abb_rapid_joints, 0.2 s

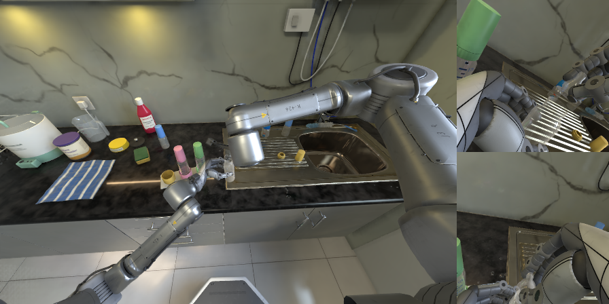R joints 91 43 -82 123 -135 88 -49, 550 -14 1045, 23 30 -93, 93 -36 12, 11, tips 16 36 134, 26 63 136, 7 63 135, -11 45 64. L joints 8 22 -41 121 4 -37 98, 550 -15 957, 19 -93 -31, -98 -20 1, 33, tips 15 -26 133, 25 -75 135, 7 -76 135, -11 -75 131. Torso joints 764. Camera 137 -2 1466, 71 -2 -70, -3 -100 0
T_ROB_R: MoveAbsJ [90.6,42.9,-81.9,123.4,-135.2,87.9,-49.4], vmax, fine, tool0;
T_ROB_R: g_MoveTo 11.3;
T_ROB_R: Set_thumb [16.1,35.8,134.2];
T_ROB_R: Set_index [25.5,63.4,135.6];
T_ROB_R: Set_middle [6.8,63.2,135.4];
T_ROB_R: Set_ring [-10.6,45.3,64.5];
T_ROB_L: MoveAbsJ [8.2,21.6,-40.8,121.0,4.0,-36.9,97.7], vmax, fine, tool0;
T_ROB_L: g_MoveTo 33.4;
T_ROB_L: Set_thumb [14.6,-25.9,133.4];
T_ROB_L: Set_index [25.5,-74.7,134.9];
T_ROB_L: Set_middle [7.4,-76.3,135.1];
T_ROB_L: Set_ring [-11.0,-75.0,131.4];
Set_torso [763.9];

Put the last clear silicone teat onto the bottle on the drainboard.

T_ROB_R: MoveAbsJ [89.8,41.7,-83.4,124.6,-138.9,89.7,-47.5], vmax, fine, tool0;
T_ROB_R: g_MoveTo 0.0;
T_ROB_R: Set_thumb [15.2,40.3,133.2];
T_ROB_R: Set_index [24.8,60.2,134.6];
T_ROB_R: Set_middle [6.7,62.5,134.8];
T_ROB_R: Set_ring [-10.5,45.2,63.9];
T_ROB_L: g_MoveTo 18.8;
T_ROB_L: Set_thumb [13.6,-64.9,117.4];
T_ROB_L: Set_index [22.9,-52.3,127.9];
T_ROB_L: Set_middle [6.2,-64.4,131.7];
T_ROB_L: Set_ring [-10.7,-68.9,130.1];
